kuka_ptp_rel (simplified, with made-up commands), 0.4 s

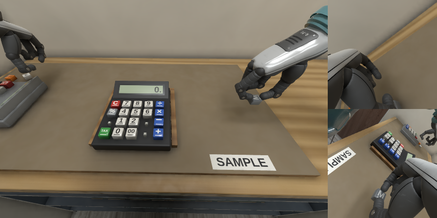R joints 116 44 -66 99 122 -88 -38, 505 -139 936, 0 -1 -100, -20 98 -1, 7, tips 18 30 107, 18 61 108, 6 44 67. L joints 147 83 -96 113 79 -92 48, 527 440 941, -2 -2 -100, -94 -35 3, 22, tips 17 -21 106, 17 -72 108, 7 -44 74. Torso joints 85. Base. Head 11 47. Camera 258 16 1131, 67 13 -73, 19 -98 0

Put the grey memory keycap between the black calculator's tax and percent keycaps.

R: PTP_REL {A1 9.61, A2 -6.51, A3 -8.13, A4 15.40, A5 -17.92, A6 15.84, A7 47.63}
R: GRIP(0.0)
R: SET_middle({middle_x 0.0, middle_y 1.0, middle_z -2.1})
L: PTP_REL {A1 -4.63, A2 -1.87, A3 -2.80, A4 -11.71, A5 -13.16, A6 -4.39, A7 15.59}
